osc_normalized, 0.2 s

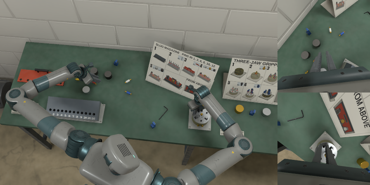R 625 -174 90, 0 -1 -100, 82 -57 0, 15. L 533 474 121, 36 -21 -91, -50 -86 0, 19. Base. Camera -92 -252 1846, 35 23 -91, 46 -89 -5

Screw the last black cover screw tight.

[-0.007, 0.001, 0.002, 0.004, 0.003, 0.644, 0.76, 0.000, 0.000, 0.000, 0.000, 0.000, 0.000, 0.70, 0.000, 0.000, 0.000]
